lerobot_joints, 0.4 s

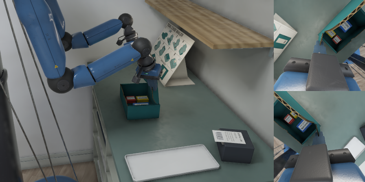R joints -7 7 108 12 -91 -42, 542 -112 177, 36 26 -90, 76 -63 13, 2. L joints 2 10 103 18 -94 -57, 558 164 177, 32 -30 -90, -84 -53 -12, 2. Torso joints 832. Base. Camera 160 -1195 735, 24 86 -45, 97 -25 5
{"right_j1.pos": -6.9, "right_j2.pos": 6.7, "right_j3.pos": 107.7, "right_j4.pos": 12.2, "right_j5.pos": -90.8, "right_j6.pos": -42.4, "right_grip.pos": 2, "left_j1.pos": 2.3, "left_j2.pos": 10.2, "left_j3.pos": 103.2, "left_j4.pos": 18.5, "left_j5.pos": -94.2, "left_j6.pos": -57.2, "left_grip.pos": 2, "t1.pos": 831.7, "forward.pos": 0.0, "left.pos": 0.0, "turn_left.pos": 0.0}

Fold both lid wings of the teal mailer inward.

{"right_j1.pos": -11.4, "right_j2.pos": 4.0, "right_j3.pos": 110.3, "right_j4.pos": 5.4, "right_j5.pos": -87.4, "right_j6.pos": -21.9, "right_grip.pos": 0, "left_j1.pos": -0.9, "left_j2.pos": 6.0, "left_j3.pos": 107.9, "left_j4.pos": 13.4, "left_j5.pos": -89.6, "left_j6.pos": -38.0, "left_grip.pos": 0, "t1.pos": 831.6, "forward.pos": 0.0, "left.pos": -0.1, "turn_left.pos": 0.0}
